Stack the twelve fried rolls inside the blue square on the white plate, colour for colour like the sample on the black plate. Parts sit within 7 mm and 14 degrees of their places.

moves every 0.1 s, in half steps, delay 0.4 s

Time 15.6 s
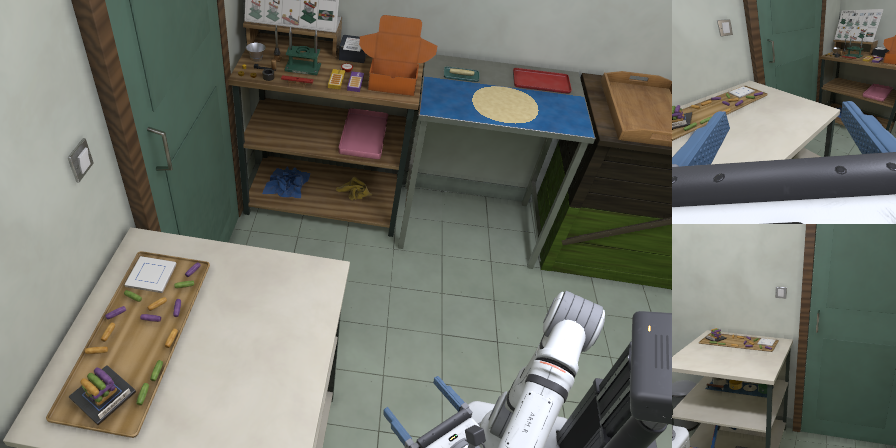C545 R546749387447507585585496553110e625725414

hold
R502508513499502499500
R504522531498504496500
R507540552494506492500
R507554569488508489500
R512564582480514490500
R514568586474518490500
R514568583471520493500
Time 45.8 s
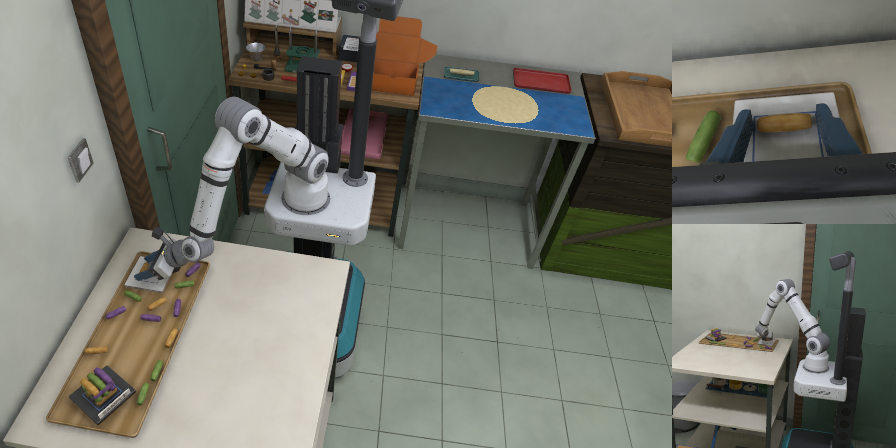C545 R370828527420558514518500598068e447714556

R498480493
R494460483500502503500
R487444469500510508500
R482442457501520514500
R479454446503526514500
R479468440503530511500
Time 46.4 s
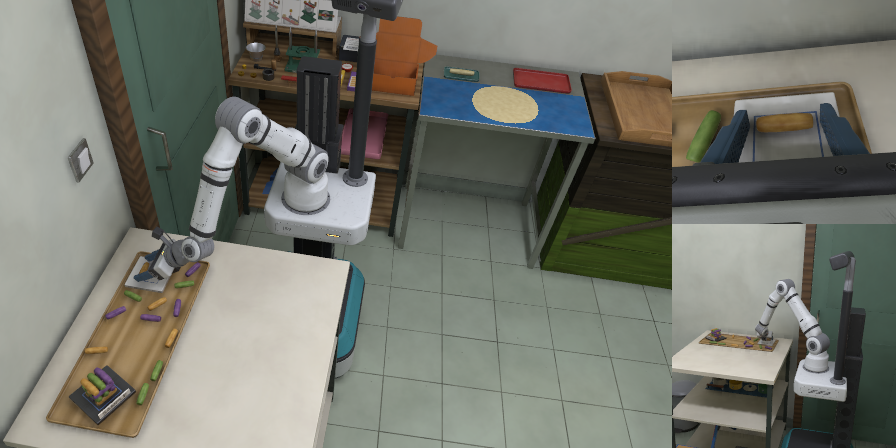C545 R370824525420558515518501598068e448713557

R480484441503534508500
R482496443502536504500
R485506445500534500500
R486512447497534497500
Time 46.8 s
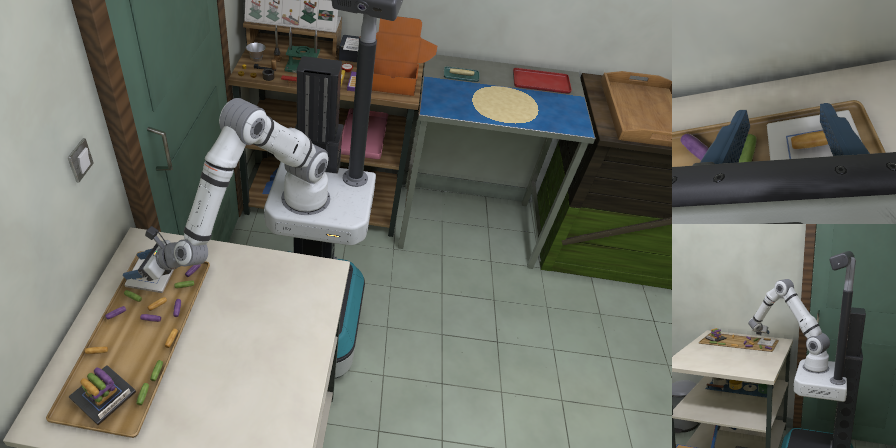C545 R366815516419551527532501595068e449717550

R486518450494534495500
R486526450494532492500
R488532454492528490500
R491536459491522489500
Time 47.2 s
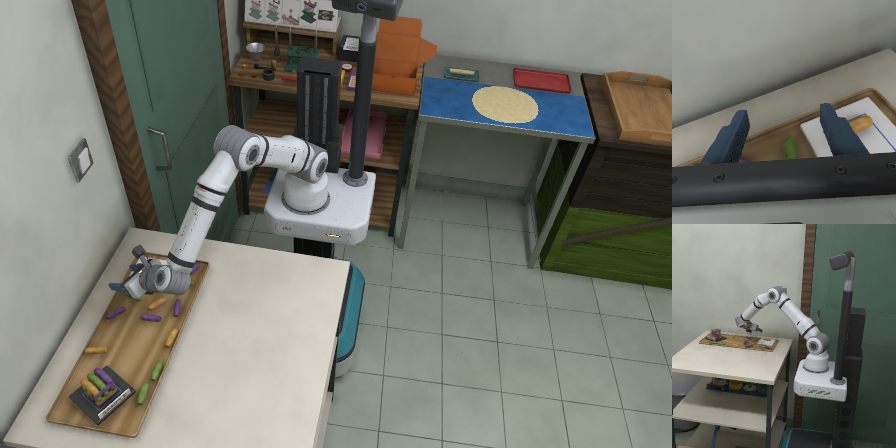C545 R363815503429550549558502581068e445732538

R494534468491516492500
R495530476493512493500
R497518486
hold
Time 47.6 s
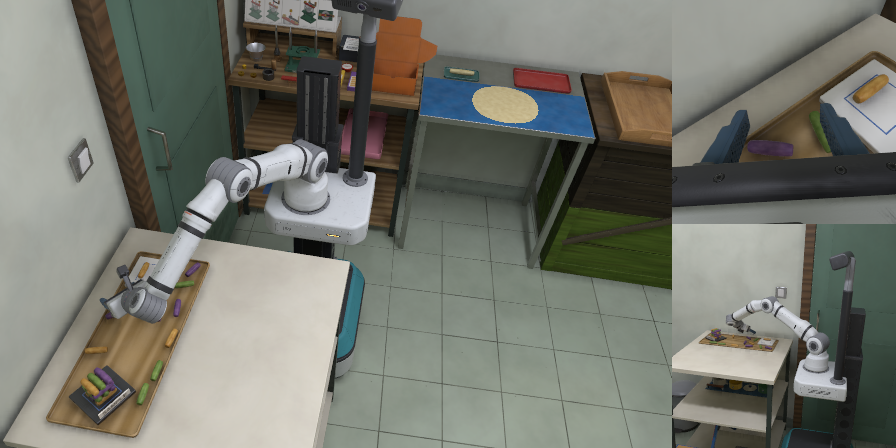C545 R361821493445558560574500568068e439751530

hold
hold
hold
R497510503500502500500
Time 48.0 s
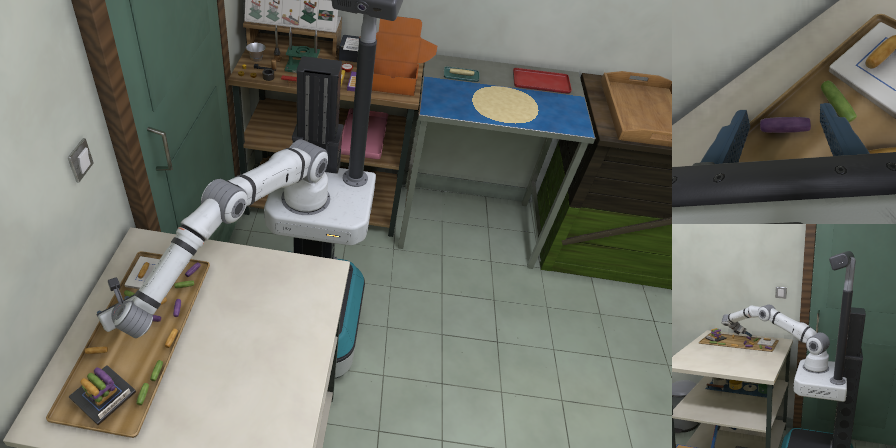C545 R360825490450561561577500563068e437759528

R495518506
R493520507
R497512506500500500483
R499508504
